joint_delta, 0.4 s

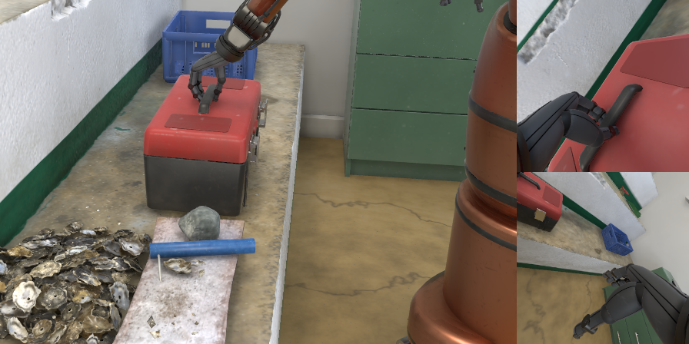R joints -3 29 -6 143 24 -33 -32, 400 -161 395, 0 0 -100, 100 0 0, 81, tips 13 -10 103, 18 89 104, 3 90 105, -11 90 102. L joints 30 82 17 52 76 -25 -95, 659 365 200, 4 -4 -100, -84 -54 -1, 12, tips 15 -25 104, 15 -51 105, 4 -48 105, -10 -48 102. Torso joints 20. Camera -572 1277 667, 70 -60 -39, -64 -76 3

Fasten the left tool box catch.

R502499501502498499501500 L500507499490502502496488t502468484i501518492m500509496r500504498
